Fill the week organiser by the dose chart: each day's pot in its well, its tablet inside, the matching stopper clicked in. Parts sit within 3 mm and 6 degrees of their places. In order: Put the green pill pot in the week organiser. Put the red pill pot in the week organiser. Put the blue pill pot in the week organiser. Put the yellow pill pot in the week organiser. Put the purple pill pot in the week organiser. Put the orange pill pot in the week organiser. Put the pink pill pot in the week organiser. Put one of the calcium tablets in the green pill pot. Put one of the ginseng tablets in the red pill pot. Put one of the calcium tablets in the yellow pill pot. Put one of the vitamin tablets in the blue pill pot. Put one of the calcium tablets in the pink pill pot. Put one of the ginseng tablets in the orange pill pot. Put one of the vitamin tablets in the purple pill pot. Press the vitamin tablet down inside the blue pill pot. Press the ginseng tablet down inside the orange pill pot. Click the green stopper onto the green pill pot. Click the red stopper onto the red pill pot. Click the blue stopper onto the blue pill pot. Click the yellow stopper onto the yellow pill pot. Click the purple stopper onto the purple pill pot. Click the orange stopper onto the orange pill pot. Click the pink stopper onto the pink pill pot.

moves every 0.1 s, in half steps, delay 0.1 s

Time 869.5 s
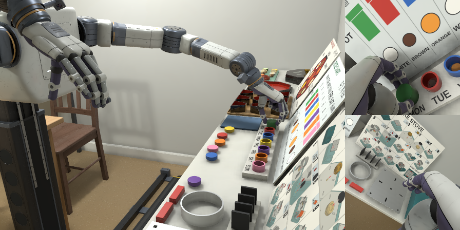C519 R455536395500600500593500462096t515488623i521606624m504606625r487607622l472604602e362518373 L582600519501600499407502538026t515472624i524431625m505430624r490457556l478458551e500533582

L500538502
L500524502
L498510502
L500502500
L500494500
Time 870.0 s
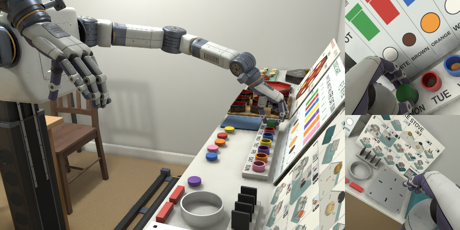C519 R456536395500600500593500462096t515488623i521606624m504606625r487607622l472604602e362518373 L582600519500600499407501538026t515472624i524431625m505430624r490457556l478458551e500533583

L498490500
L500488500
L500492500
hold
hold
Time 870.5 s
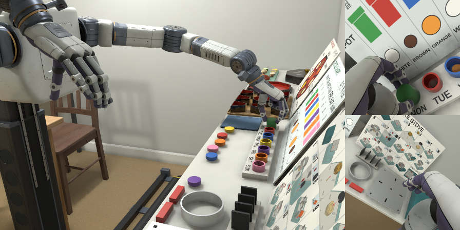C519 R456536395500600500593500462096t515488623i521606624m504606625r487607622l472604602e362518373 L582598519500600500407500538026t515472624i524431625m505430624r490457556l478458551e500532583

L500504500
L500510500
L500510500
L500506500t503471489i498514496m500514495
L500502500t501490498i499505499m500505499
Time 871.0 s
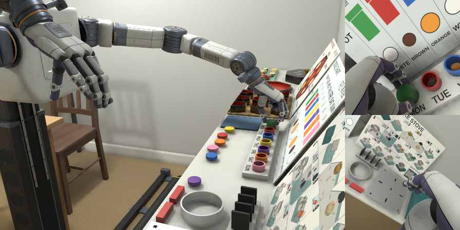C519 R456536395500600500593500462096t515488623i521606624m504606625r487607622l472604602e362518373 L582600519500600500407500538026t515472624i524431625m505430624r490457556l478458551e500533583

Lt500501500i500499500m500499500
Lt500503500i500497500m500497500
Lt500503500i500496500m500496500
hold
L500498500t500508500i500495500m500495500r500501501l500501501
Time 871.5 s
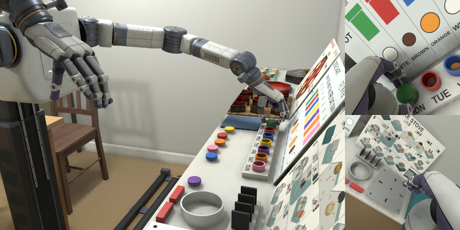C519 R456536395500600500593500462096t515488623i521606624m504606625r487607622l472604602e362518373 L582600519500600500407500538035t515476624i524427625m505426625r490457556l478458551e500533583

L496480500i500498500m500498500r500500503l500500503
L488464497i500498500m501499500r500501505l500501504
L460468493t500502500r500503505l501503504e495476530
L431484488r500502505l501502505e490480541
L407496484r500500503l501501503e486486547
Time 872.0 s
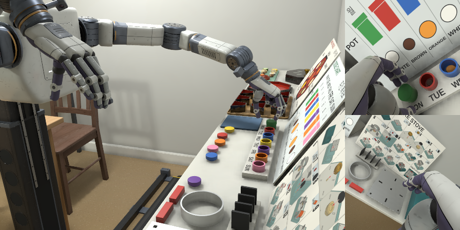C519 R456536395500600500593500462096t515488623i521606624m504606625r487607622l472604602e362519373 L574594518500600500407500538044t515483624i524424625m506424625r490460562l478461556e499529589

L397500481r500499503l500500503
L393500481r500500502
L393502481
L401508481r500501501
L409516482
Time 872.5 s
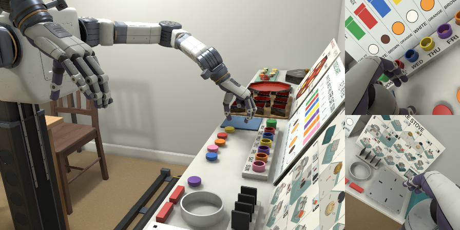C519 R456536395500600500593500462096t515488623i521606624m504606625r487607622l472604602e362519373 L550594513501600500407501538044t515483624i524424625m506424625r490459565l478461559e495528598

L437532487r500500501e498510502
L468544493
L488534497
hold
hold
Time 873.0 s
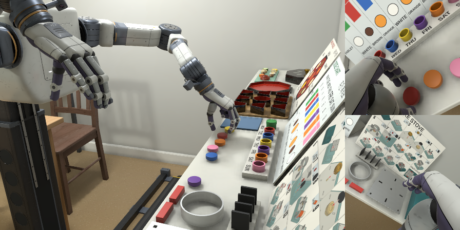C519 R456536395500600500593500462096t515488623i521606624m504606625r487607622l472604602e362519373 L538602511500600500407500538044t515483624i524424625m506424625r490460566l478461559e494532599

hold
hold
hold
L502500500
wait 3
L500516500
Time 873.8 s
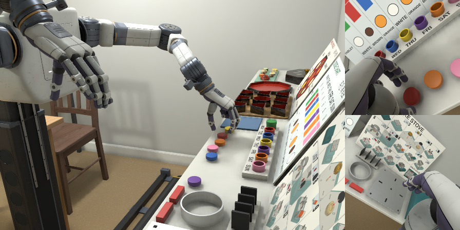C519 R456536395500600500593500462096t515488623i521606624m504606625r487607622l472604602e362519373 L538602511500600500407500538044t515483624i524424625m506424625r490460566l478461559e494532599

L500532500
L500530500t500489499i499505500m500504500r500500499l501500499
L500516500t500497500i500503500m500502500r500501500l501500500
L500506500t501485497i499507499m500507498r500500499l501500499
Lt500503501i500500501m500500501r500500501l500500501
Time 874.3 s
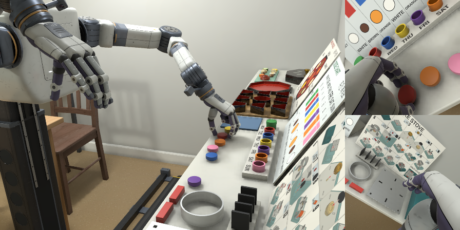C519 R456536395500600500593500462096t515488623i521606624m504606625r487607622l472604602e362519373 L538607511500600500407500538035t515477624i524427625m506427625r490460566l479461559e494534598

Li500499501m500499501
Lt500498500i500501500m500501500
Lt502478494i499511497m500510497r500500498l500500498
Lt504463487i498519495m499518494r500500497l501500497
Lt500499500i500502500m500501500r499500500l501500500
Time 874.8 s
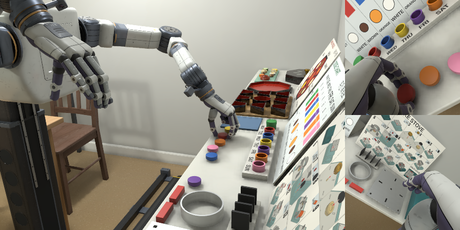C519 R456536395500600500593500462096t515488623i521606624m504606625r487607622l472604602e362519373 L538607511500600500407500538028t516473623i524430625m506429624r490460565l479461559e494534598

Lt501485496i499509498m500508498r500500499l500500499
Lt502470488i498517495m500515494r500499497l500499498
L500496500t504462484i498520494m499518493r500500497l501500497
L500478500t504462483i498521494m499519493r500500497l501499498
L502456498r500500497l501499498
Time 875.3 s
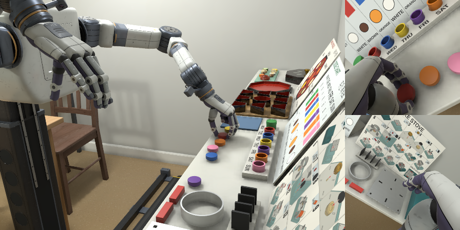C519 R456536395500600500593500462096t515488623i521606624m504606625r487607622l472604602e362519373 L538607511500600500407500538027t515472623i524430625m506430624r490459562l479460556e494534598

L518446498i497521493l500500498
L538454497m500519492r500500497l500500498
L565472494e514480475
L587486489r500499497l500499498
L597496490
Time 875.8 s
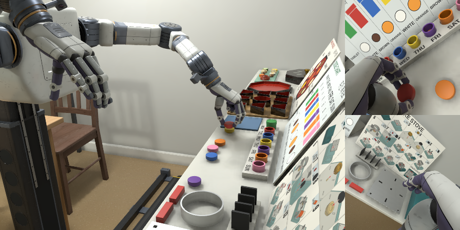C519 R456536395500600500593500462096t515488623i521606624m504606625r487607622l472604602e362519373 L546596510500600500407500538026t516472624i525431625m505431625r490460559l479460553e496529597

L599498490
L595498490
L587498491r499499499l500499499
L569498494e512498453
L549498496
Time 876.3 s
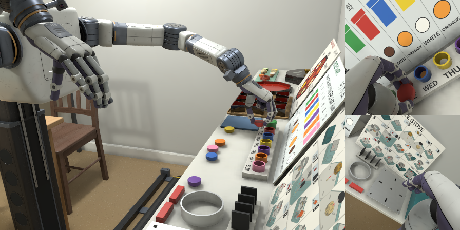C519 R456536395500600500593500462096t515488623i521606624m504606625r487607622l472604602e362518373 L573595508499600500407499538026t516472624i525431625m505431625r490458556l478459551e501530581

L526498498
hold
hold
hold
L500512502
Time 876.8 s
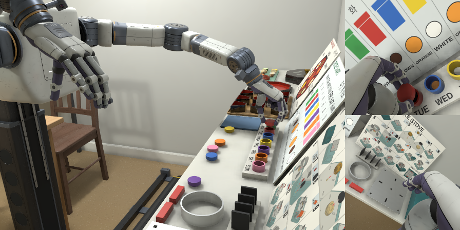C519 R456536395500600500593500462096t515488623i521606624m504606625r487607622l472604602e362518373 L578595507500600500407500538026t516472624i525431625m505431625r490458556l478458551e502530578

L500520502
L500522502
L500516502
L500516500
L500516498
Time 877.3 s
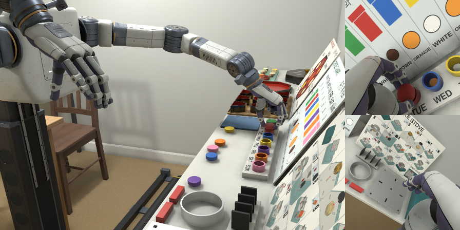C519 R456536395500600500593500462096t515488623i521606624m504606625r487607622l472604602e362518373 L578599508500600500407500538026t516472624i525431625m505431625r490458556l478458551e501532578

L498522500
L498530500
L500536500
L500540500
L498540502
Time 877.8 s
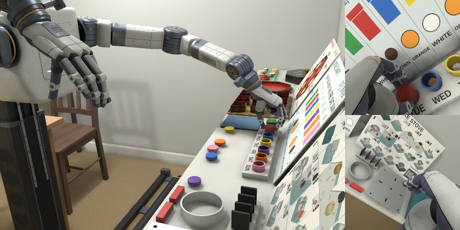C519 R455536396500600500593500462096t515488623i521606624m504606625r487607622l472604602e362518373 L578600507501600499407502538026t515473624i524431625m505431624r490458556l478458551e501533577

L500536502
L500524502
L498508502
L500500502
L500494502
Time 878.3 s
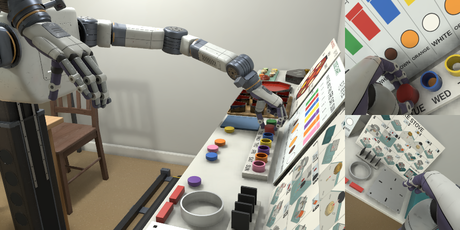C519 R456536395500600500593500462096t515488623i521606624m504606625r487607622l472604602e362519373 L578600507501600499407501538026t515473624i524432625m505432624r490458556l478458551e501533577

L498490502
L498486500
hold
hold
hold
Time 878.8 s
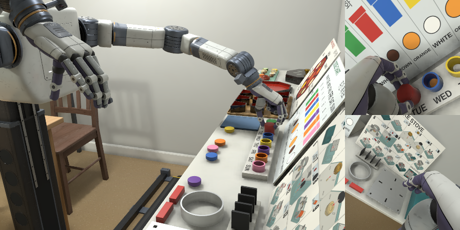C519 R456536395500600500593500462096t515488623i521606624m504606625r487607622l472604602e362518373 L578598507500600500407500538026t515473624i525432625m505432624r490458556l478458551e501532578

hold
hold
hold
L500504500
L500510500
L500510500
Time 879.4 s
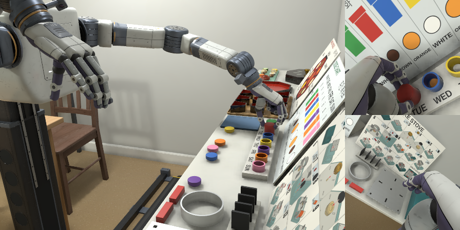C519 R456536395500600500593500462096t515488623i521606624m504606625r487607622l472604602e362518373 L578598508500600500407500538026t515473624i525432625m505432624r490458556l478458551e501532578

L500508500t503470489i497515496m500514495r500499500
Lt501489498i499505499m500505499
Lt500501500i500499500m500499500r500501500
Lt500503500i501497500m500497500r500501500
Lt500503500i500496500m500496500
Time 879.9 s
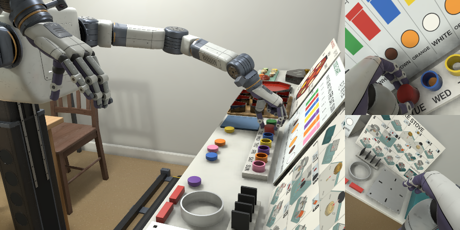C519 R456536395500600500593500462096t515488623i521606624m504606625r487607622l472604602e362518373 L578600508500600500407500538029t515475624i524431625m505431625r490458556l478458551e501533578

Li500497500
L498498500t500508500i500494500m500494500r500500502l500501501
L496480498t500507500i500497500m501497500r500500504l500502504e502484504
L491464493t500505500r500501503l501503504e501476508
L471468481i499500500r500501506l501501505e499480512
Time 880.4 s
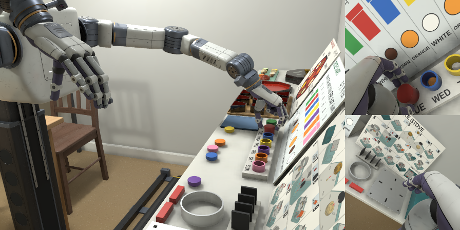C519 R456536395500600500593500462096t515488623i521606624m504606625r487607622l472604602e362518373 L577599507500600500407500538043t514482624i525424625m505424625r490459558l478459552e501532578

L449484467e499488510
L430496454r500500504l500500503
L418500445r500500502
L415500441r500500502l500500502
L413500440r500500502
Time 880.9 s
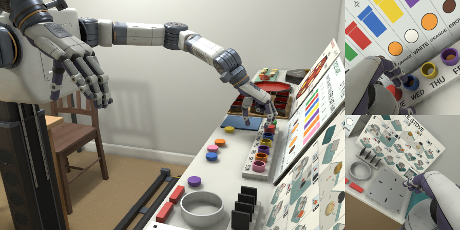C519 R456536395500600500593500462096t515488623i521606624m504606625r487607622l472604602e363519373 L563594498500600500407500538044t514483624i524424625m506424625r490460564l478461558e501529580

L413500442e504498478
L413502442e504500472
L415500442e505502464
L414504444e505504460
L420508447
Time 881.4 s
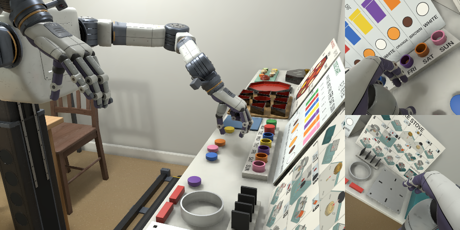C519 R456536395500600500593500462096t515488623i521606624m504606625r487607622l472604602e362518373 L540594483500600500407501538044t514483624i524424625m506424625r490460566l478461559e502530573

L430518454
L453532468
L475542484
L490532495
hold
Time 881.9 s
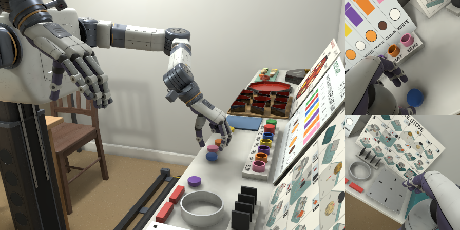C519 R456536395500600500593500462096t515488623i521606624m504606625r487607622l472604602e363519373 L525600472500600500407500538044t514483624i524424625m506424625r490460566l478461559e503534564

hold
hold
L500516500502500500500
L500532500
L500530500t501489499i500504500m500504500r500500499
